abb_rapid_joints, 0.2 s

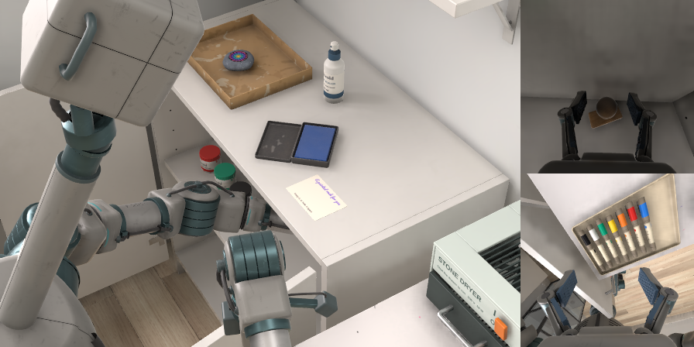R joints 126 21 -63 109 -71 115 -85, 451 -42 858, 0 0 -100, 0 -100 0, 96. L joints 83 39 -66 51 13 -34 70, 836 474 510, 78 33 -52, 40 -92 2, 67. Torso joints 54. Base. Camera 418 -725 1848, 5 74 -67, 99 -11 -4
T_ROB_R: MoveAbsJ [126.1,20.6,-63.2,109.1,-71.1,115.0,-85.3], vmax, fine, tool0;
T_ROB_R: g_MoveTo 96.0;
T_ROB_L: MoveAbsJ [83.0,38.6,-65.7,51.2,12.6,-33.9,70.3], vmax, fine, tool0;
T_ROB_L: g_MoveTo 67.0;
Set_torso [53.9];
Set_base [0.0,0.0,0.0];

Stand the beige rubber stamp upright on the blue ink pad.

T_ROB_L: MoveAbsJ [83.0,38.3,-65.6,50.9,12.4,-34.3,70.6], vmax, fine, tool0;
T_ROB_L: g_MoveTo 27.0;
